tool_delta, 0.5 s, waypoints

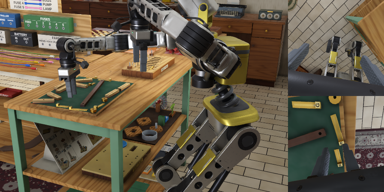R -304 533 1450, 6 100 -1, -24 1 -97, 29. L -13 331 1205, 0 100 0, -21 0 98, 110. Base. Camera 1371, 0 35 94, 100 -1 0

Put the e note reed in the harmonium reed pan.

R494514520499499491500 L500500500 B500500500
